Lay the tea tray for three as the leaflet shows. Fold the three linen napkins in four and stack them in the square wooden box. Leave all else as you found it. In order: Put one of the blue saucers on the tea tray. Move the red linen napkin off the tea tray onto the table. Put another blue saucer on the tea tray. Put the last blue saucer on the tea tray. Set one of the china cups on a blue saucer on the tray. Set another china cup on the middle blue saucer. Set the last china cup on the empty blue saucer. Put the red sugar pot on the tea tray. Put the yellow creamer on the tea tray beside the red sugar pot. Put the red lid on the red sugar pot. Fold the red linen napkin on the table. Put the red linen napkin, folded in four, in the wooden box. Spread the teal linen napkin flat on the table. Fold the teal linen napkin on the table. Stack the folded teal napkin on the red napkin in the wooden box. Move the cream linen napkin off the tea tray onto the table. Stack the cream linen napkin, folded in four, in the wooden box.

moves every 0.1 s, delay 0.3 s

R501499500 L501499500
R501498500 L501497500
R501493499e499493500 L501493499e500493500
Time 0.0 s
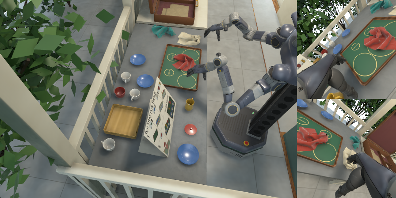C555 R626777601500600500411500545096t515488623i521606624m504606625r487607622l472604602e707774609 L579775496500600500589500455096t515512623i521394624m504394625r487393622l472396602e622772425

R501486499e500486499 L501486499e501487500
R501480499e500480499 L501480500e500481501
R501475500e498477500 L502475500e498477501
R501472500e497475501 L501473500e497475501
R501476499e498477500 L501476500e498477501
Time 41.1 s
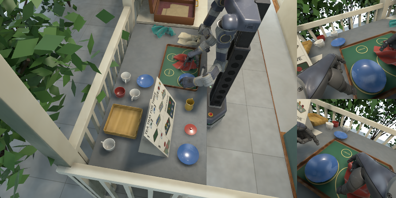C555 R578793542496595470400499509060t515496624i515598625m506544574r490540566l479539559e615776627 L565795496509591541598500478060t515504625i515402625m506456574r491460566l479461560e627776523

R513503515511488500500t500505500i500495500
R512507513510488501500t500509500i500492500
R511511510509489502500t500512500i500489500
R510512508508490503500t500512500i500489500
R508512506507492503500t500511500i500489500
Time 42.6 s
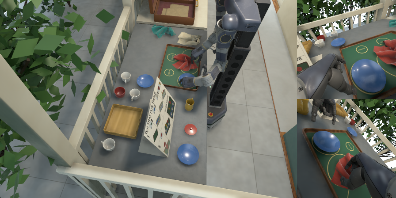C555 R588799554498600500404498473008t516530622i516562623m506543572r490540564l479539558e648775627 L565795496509591541598500478060t515504625i515402625m506456574r491460566l479461560e627776523

hold
hold
L500499501500501501500
L498499503
L495499505501502502500
L492498507501503503500
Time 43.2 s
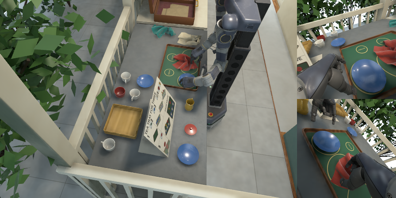C555 R588799554498600500404498474024t515520624i515574625m506543574r490540566l479539559e648775627 L565795496509591541598500478060t515504625i515402625m506456574r491460566l479461560e627776523

L490497509500504503500
L487496511500504504500e493501502
L484496513501505505500e490501503
L482495514501506506500e490501501
L480493516500508507500e490501500
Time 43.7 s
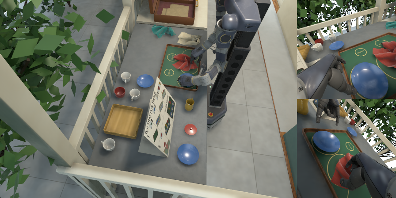C555 R588799554498600500404498474024t515520624i515574625m506543574r490540566l479539559e648775627 L558794501506591542596507471060t515504625i515402625m506456574r491460566l479461560e625777524

L478491518500508508500e489501500
L476490520500509509500
L475488522500510510500
L474486523499510510500
L474484524499510511500
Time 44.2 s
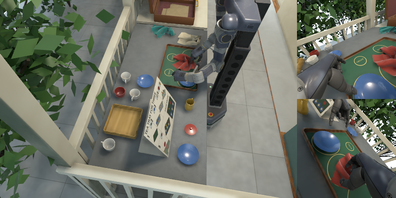C555 R588799554498600500404498474024t515520624i515574625m506543574r490540566l479539559e648775627 L547790509501591542589518458060t515504625i515402625m506456574r491460566l479461560e619777524

L474483525498511511500e485501496
L475482526498512512500e484500493
L476480525497513512500e484500492
L478480527496513512500e483499491
L480480527495513512500e484499490
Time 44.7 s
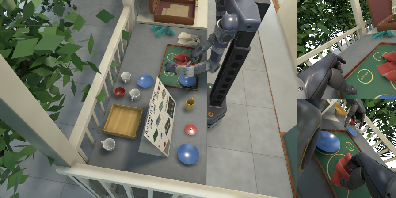C555 R588799554498600500404498474024t515520624i515574625m506543574r490540566l479539559e648775627 L531781524490591540570535438060t515504625i515402625m506456574r491460566l479461560e610778522

L481481527495513512500e483498488
L484482527494514512500e483497487
L487484526494514512500e484496486
L490486526493514511500e485496484
L492487526493514511500e485495482
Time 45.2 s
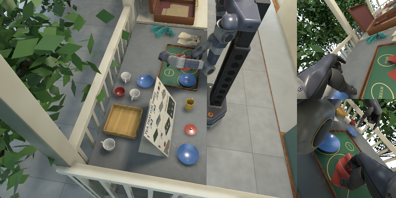C555 R588799554498600500404498474024t515520624i515574625m506543574r490540566l479539559e648775627 L521771537481592535546540421060t515504625i515402625m506456574r491460566l479461560e600777516

L495489526493514510500e485494480
L498491527493514509500e485492479
L501493527493513508500e485491479
L505495527494513507500e486490478
L509498527495513505500e486488477
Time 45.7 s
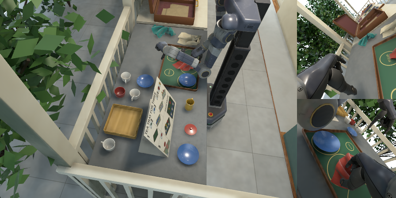C555 R588799554498600500404498474024t515520624i515574625m506543574r490540566l479539559e648775627 L516765553471591529512533406060t515504625i515402625m506456574r491460566l479461560e591773506

L512501526495513503500e486487477
L515505523495512501500e487486477
L517510519495511500500e489485477
L519514515495510499500e491484477
L520517511495510498500e492484478
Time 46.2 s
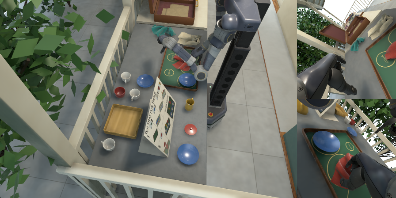C555 R588799554498600500404498474024t515520624i515574625m506543574r490540566l479539559e648775627 L522766566471592526487523404060t515504625i515402625m506456574r491460566l479461560e583766493

L521519507495509496500e492484480
L522521504494507495500e494484481
L522522500494506495500e495484482
L522522497494505495500e496484483
L520522494494504494500e496484484
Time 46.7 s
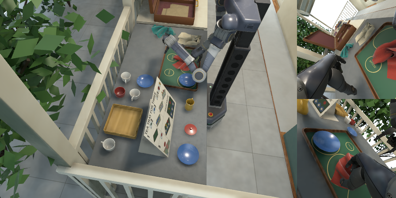C555 R588799554498600500404498474024t515520624i515574625m506543574r490540566l479539559e648775627 L532776570480596520473514405060t515504625i515402625m506456574r491460566l479461560e578757482

L519521492494503494500e497485486
L519520491495502495500e499487487
L518518490495502495500e499488488
L516515490496502495500e499489490
L514513491496501495500e499490492
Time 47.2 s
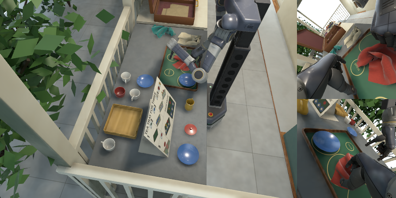C555 R588800554498600500404498474024t515520624i515574625m506543574r490540566l479539559e648775627 L544789565492599509467506406060t515504625i515402625m506456574r491460566l479461560e577749473

L512511492496500496500e499491494
L510509493497500497500e500493495
L508507495498500498500e500495496
L505505497e499496498
L503502498499500499500e499498499
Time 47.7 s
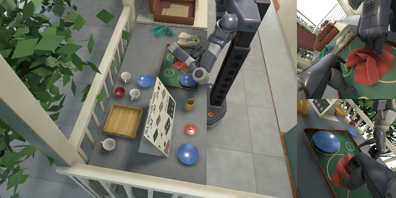C555 R588799554498600500404498474024t515520624i515574625m506543574r490540566l479539559e648775627 L551795560499600503466503406060t515504625i515402625m506456574r491460566l479461560e577744469

hold
hold
R501500500 L501500501i500501500
R501501500t500501500 L501501501t500497501i500506501
R501502501t501506499i501496500m500500499r500501499l500500499 L501503501t500483502i500519502m500500498r499499498l500500498
R502503501t500501500i500499500m499500500r500501500l500501500 L501504501t500495499i500505500m500500501r499500500l501500500
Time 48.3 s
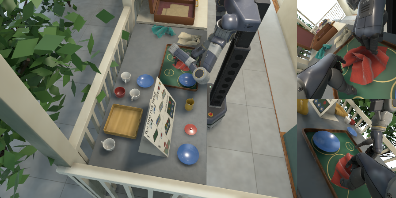C555 R588799554498600500404498474024t515520624i515574625m506543574r490540566l479539559e648775627 L552797559501600502466502406060t515504625i515402625m506456574r491460566l479461560e577743468

R502504500t501505500i501497500m500500499 L501505501t500496498m500500501r500500501
R502504500t500498500i500501500m500500501r500500501l500500501 L501506500t500499498i500496498l500500501
R501504500t500503500i500497500m500500499r500499500l500499500 L500506500t500498499i500502499
R501504500t500499500i500502500m500500501 L500505500t500495500i500504500
R502504501t500504500i500497500m500500499r500500499 L501505501t500495500i500506500
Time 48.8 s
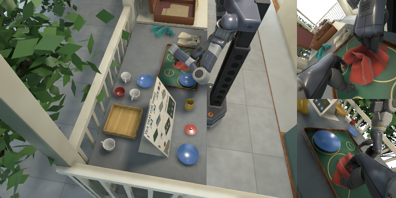C555 R588801554498600500404498474019t515524624i516572625m506543574r490541566l479540559e650775627 L552799559501600502466502406047t516496625i515410626m506456574r490460566l479461559e577744469

R502504501t500499500i499500500m500500501r499500500 L501505501t500495500i500506500
R502504500t500503500i500497500m500501500 L500505501t500496500i500505500
R502504500t500498500i500499500m500500501r500500501 L500506500t500492500i500505500
R501504500t500503500i500497500m500501500r500501500 L500506500t500492500i500505500
R501505500t500498500i499500500 L500506500t500497500i500505500
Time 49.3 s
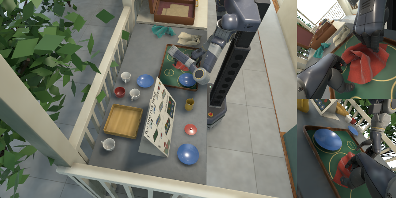C555 R589804553498600500404498473017t515525624i515571625m506543574r490540566l478539559e652775628 L551803559501600502466502406036t516488624i515418625m506456575r490460566l478461560e578746469

R502506500 L501507501t500497500i500505500
R502508501i500501500m500500501 L501509501t500497500i500505500
R501509501 L501509501t500499500i500502500
R501508501 L501508500t500489498i501512498m500500498r500500498l501500498
R500506501 L501506500t500499500i500501500m500500499r499500500l501500500
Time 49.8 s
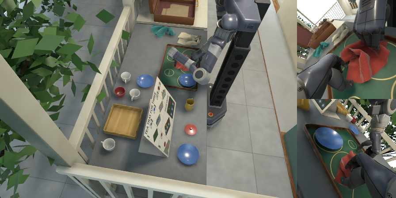C555 R589807553498600500404498474018t515524624i515570625m506544574r490541566l478539559e653774628 L551807559501600502466502406025t515481624i515426625m506456575r490460566l478461560e578747470

R500504500 L501504501t500493499i500507499m500500499r500500499l500500499
R501502500 Lt500504501i499495501m500500501r500500501l500500501
hold
Lt500505501
hold
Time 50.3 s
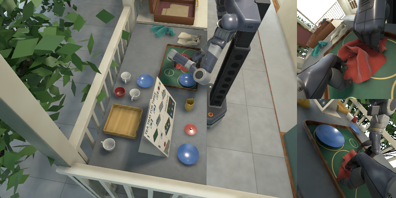C555 R589810553498600500404498474019t515523624i515570625m506544575r490541566l478539559e654774628 L551810559501600501466502406016t515476624i516432625m506457573r490460565l479461559e579748471

Rt500501500 Lt500505501
Rt501508499i501493499m500500498r500500499l501501499 Lt500500501i500501500
Rt502520495i503481495m500500497r500500497l501501498 L500502499t500491498i501510498m500500499r500500498l500500499
Rt503532489i504471489m500500497l501500497 Lt501482496i502518496m500500497r500500497l500500497
Rt503529489i503476489m500500497r500500497l501500497 Lt501479495i502519495l501500497
Rt501513496i501489496m500500497r500500497 Lt501486496i501510497m500500497r500500497
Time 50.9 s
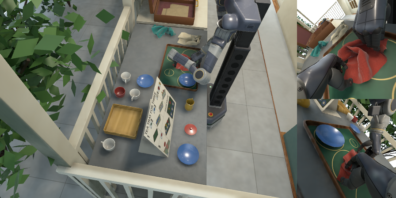C555 R589810553498600500404498473015t515525624i516566625m506544574r490541565l479539559e654774628 L551810559501600501466502406019t515477624i515429625m506457574r490460566l479461560e579748471

Rt500506499i499495499m500500497l501500498 Lt499514503i498486503m500500502r500500502l500500502
Rt500500501i494501501m500500497r500500497l500500498 Lt499517504i498484504r500500502l500500502
Ri499500501m500500497l500500498 Lt499511503i498490503
Rt502498501i499502501m500500497r500501497l500500498 Lt500507502i499497501m500500502r500500501l500500501
Ri499502501 Lt500502502i500502501m500500501r500500501
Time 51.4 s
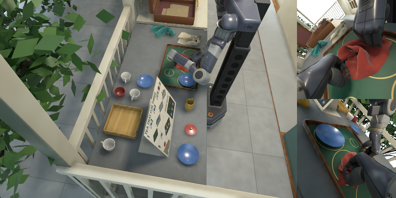C555 R589810553498600500404498474000t513540621i517554622m506544568r490540560l479539554e654774628 L551810559501600502466502406006t515467623i516436624m506457573r490460565l479461558e579749471

Rt500497501i499503501m500500501r500500501l500500501 Lt500501501
Rt500494502i499505502m500500502r500499504l500500504 Lt501487497i502513497m500500498r500499499l500500499
Rt500493502i499506502m500500507l499501505 Lt503474490i504525490m500500497r500500497l501500497
Rt500495502i499503501m500500507r500500506l500500505 Lt504467485i506531485m500500497
Rt501506499i501494498m500500504r500500503l501500502 Lt503478490i504520490m500500497r500500497l501499497
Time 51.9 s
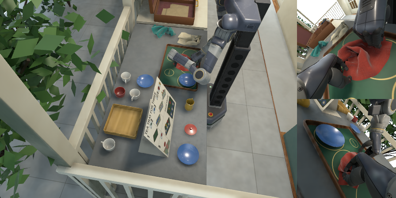C555 R589810553498600500404498474000t515538622i516558624m507544567r490540560l479539554e654774628 L551810559501600502466502406006t515467624i516436625m506457574r490460565l478461559e579748471

Rt502515495i503484494m500500498r500501499l501500499 Lt502482492i503517492m500500497r500500497l501499498
Rt502519493i503481493r500500497 Lt499511504i498493504m500500504r500500504l500500503
Rt503522490i504480490m500500497r500500497l501500497 Lt500501501i500500501m500500503r500500503l500501503
Rt504529485i505474485m500500497r500500497l501501498 Lt499507503i498492503m500500504r500500503l500501503
Rt504528486i505475486m500500497l501501498 Lt500501501i499498501r500500501
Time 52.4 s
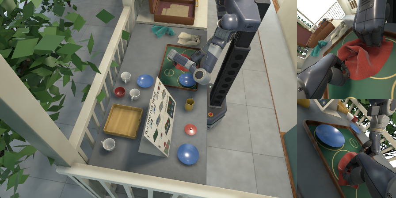C555 R589810553498600500404498474000t515540622i517554623m507544571r490541562l479540557e654774628 L551810559501600502466502406000t516456621i517446623m506457570r491460562l479460556e579749471

Rt504527487i505476487m500500497r500500497l500500498 Lt501495499i501505499m500500499r500499499l500500499
Rt503525488i504477488m500500497r500501497l500500498 Lt501488495i502512495m500500497r500500497l500500497
Rt503523490i504478490m500500497l500500498 Lt501489496i502511496
Rt504529485i505472485m500500497l500501498 Lt502485494i503515493m500500497r499500497l501499497
Rt505533482i507469482m500501498r499501499 Lt504474487i505526486m500500497r499500497l501499498
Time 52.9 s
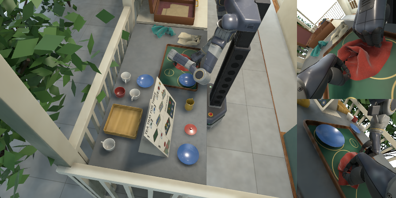C555 R589810553498600500404498474000t515541623i517555623m507544566r490541558l479540554e654774628 L551810559501600502466502406000t516457622i517446624m507457572r491460564l479461557e579749471

Rt505534481i507468481r499501499 Lt500502502i499499502m500500504r500500504l500500504
Rm500501499l500501499 Lr500500505
Rr500501499 Lt500500502i499500502
Rt505535480i507468480 Lt501497501i500503500
Lt500496500i500504499
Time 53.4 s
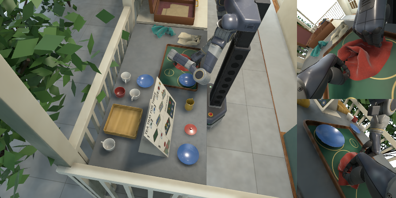C555 R589810553498600500404498474000t515540623i516554624m507545563r490542557l478541552e654774628 L551810559501600502466502406000t515458624i517447625m507457573r490460565l479461558e579748471

Lt500495499i500506498
Lt502484493i503518493m500500498r500500499l500500499
Lt504470485i506531484m500500497r500500497l501500497
Lt506461476i509540475m500500497
Lm500500497r500500497l501499497
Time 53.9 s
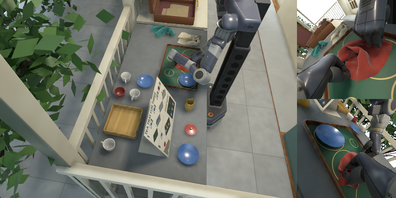C555 R589810553498600500404498474000t515541623i517554624m507545563r490543556l478542551e654774628 L551810559501600501466502406000t515457625i516448626m507457574r490460565l479461559e579748471

Lm500500497r500500497l501500498
Lt508463478m500500497r500500497l500500498
Lm500500497r500500497l500500498
Lm500500497r500500497l500500498
Lm500500497l500499498
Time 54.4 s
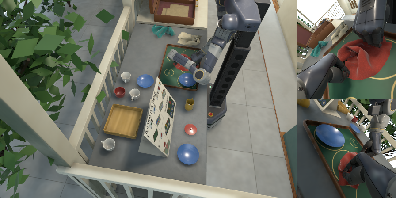C555 R589810553498600500404498474000t515541623i517554624m507545563r490543556l478542551e654774628 L551810559501600502466502406000t510454623i517449625m507456569r490460561l479461555e579748471

Lm500500497r500499498l500499498
Lt511472485i505520484m500500497r500499498
Lt511473486i505519485m500500498l500499499
R501500501 L501498501t510476486i504517488m500500498r500499499l500499499
R501497501 L501496500t510483489i503510493m500499498r500499498l500499498
R501494502 L500493500500499500500t507513504i498482508
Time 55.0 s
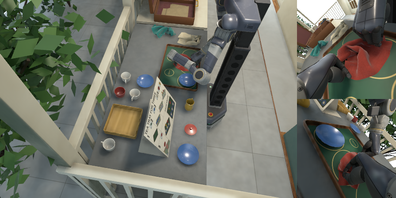C555 R589810553498600500404498474000t515540623i517554624m507545563r490543556l478542551e654774628 L551810559501600502466502406000t508445620i520466618m506453566r490459557l478459552e579749471

R500489502 L499488499500497500500t506515505i498483507m500503500r499499502l501501502
R500485503 L498485498500496500500i499485506m500504501e499492494
R500482503 L498483498500496500500t505509503i500490504m500504504r500501505l501501505
R500483503 L499484499500497500500t505506502i500493503m500502505r500501505l500501505
R501491502 L500490500t505505502i501493503m500501505r500501505
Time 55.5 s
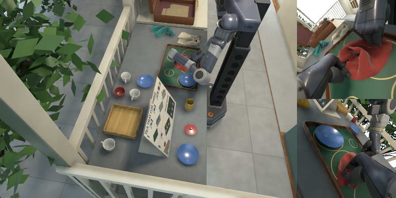C555 R589806554498600500404498473000t515540623i517554624m507545563r490543556l478542551e654774628 L550806558501600502470502405000t508452621i519456623m506455565r490458558l479459552e579747469

Lt505503501i501495502m500500502r500500502
Lt504504501i501494502
Lt504503501i501495502
Lt503504502r500500499l501500499
Lm500500499
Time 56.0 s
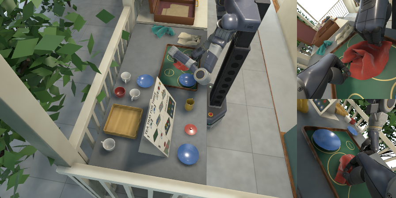C555 R588802555498600500404498474000t515540623i517554624m507545563r490543556l478542551e652774628 L550801558501600502472502404000t509452620i520456623m506457571r490459563l478460557e579745468

Lt503503501m500500498r500500498l500500498
Lt503504501i501494502r500500499
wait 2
Lt501503501i501495502
Lt501506502i501486504m500501505
Lt501528506i502467506m499500523r500500501l501500501
Lt500540505i504450502m499473549r500500502l501500502
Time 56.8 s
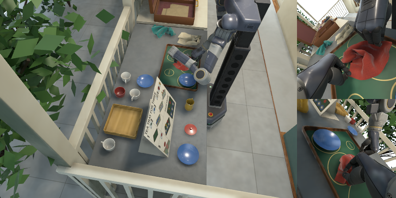C555 R588802555498600500404498474000t515540623i517554624m507545563r490543556l478542551e652774628 L550801558501600502472502404000t509454620i521454624m506457569r490459561l478460555e579745468

Lt502546501i505453497m500449549r500501503l500500503
Lt503538496i503472495m501440530r500501503
Lt503523496i501485496r500500502l500500502
Lm501481500r500500502
Lt501502499
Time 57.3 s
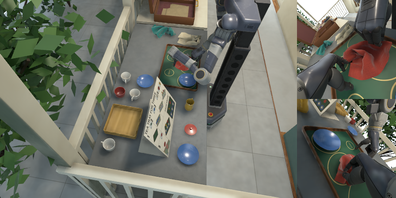C555 R588802555498600500404498474000t515540623i517554624m507545563r490543556l478542551e652774628 L550801558501600502472502404091t512508624i526400626m506404626r490460565l478460558e579745468

Lt501500500i499498499m500498500l500500501
Lt501498501i499501500m500501500
Lt501498501
L502500501t501494502i500502501m500505500
L502501501500501500500t501491503i499499500m500502501
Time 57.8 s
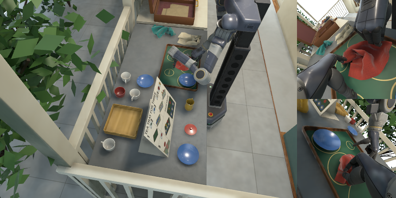C555 R588802555498600500404498474000t515540623i517554624m507545563r490543556l478542551e652774628 L550801558501600502472502404096t514513623i524398625m506394625r490460566l478461560e579745468

L503501502t501484503i499503501m500505501r500500498l501500498
L503501502500501500500t501495500i500502500m500505500r499500500l501500500
L503502502t500494499i500507499m500509499
L503502502500501500500t500498499i500506499m500503499r500500501
L503502502500502501500t500496499i500505499m500507500
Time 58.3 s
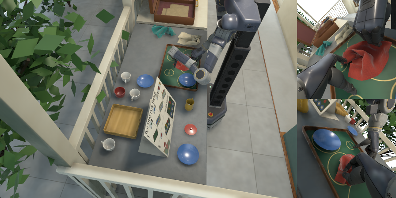C555 R588802555498600500404498474000t515540623i517554624m507545563r490543556l478542551e652774628 L550802558501600502471502404085t515500626i523401627m506400626r490460565l479461559e579745468

L503502502t500496498i500501499
L503501502500501500500t500496499i500508499m500510500
L503501502t500498500i500502500m500503500
L503502502500501500500t500487500i500507500m500508499r500500498l500500498
L503502502t500496500i500505500m500504500r500499500l500501500
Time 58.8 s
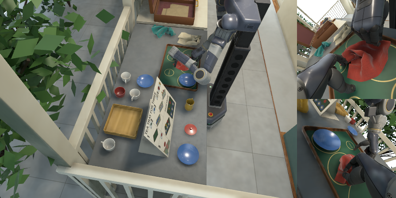C555 R588802555498600500404498474000t515540623i517554624m507545563r490543556l478542551e652774628 L551803559500600502469502405069t515494624i523410625m506410625r490460566l479461559e579746469

L503502502500501500500t500493500i500510500m500509500r500500501
L503503502500502500500i500505500m500505501r500500501l500500501
L503504502t500497500i500505500m500505500
L502506501t500497500i500505500m500505500
L501508501t500496500i500505500
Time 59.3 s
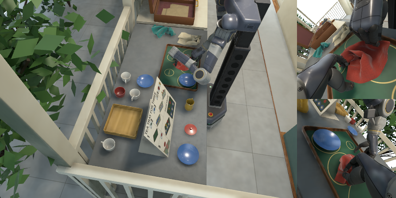C555 R589802555498600500404498474000t515540623i517554624m507545563r490543556l478542551e652774628 L553805560501600502467502406050t515486625i523420625m506421625r490460566l479461559e578747470

L501509501t500496500
L501508501t500492499i500504500m500504499r500500499l500500499
L501506500t500499500i500501500m500501500r499500500l501500500
L501504500i500499500r499500500
Lr500500501l500500501
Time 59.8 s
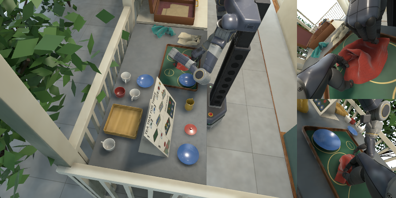C555 R589802555498600500404498474000t515540623i517554624m507545563r490543556l478542551e652774628 L553809560501600502466502406036t515479624i523428625m506427625r490460566l479461559e579748471

Li501497500m500499500
Lt500503500m500498500
hold
Lt500504500i500497500
Lt500500501i500499500
Lt501489499i499505500m500505499r500500498l501500498
Lt501480495i499510498m500510497r500500497l501500497
Lt502475493i499513498m500512497
Lt501484495m500509498r500500497l501500497
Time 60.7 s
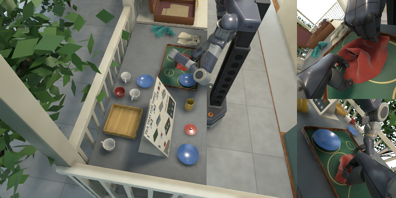C555 R589802555498600500404498474000t515540623i517554624m507545563r490543556l478542551e652774628 L553810560501600502466502406036t515478624i524427625m506426625r490460566l479461560e579748471

R501499501 Lt499516504i501494502m500495503r500500502l500500502
Lt498515505i501494502m500495503
Lt499508503i500497501m500498501r500500501l500500502
Lt500493499i500503500m500504499r500500498l500499498
Lt501484495i499508498m500508497r500500497
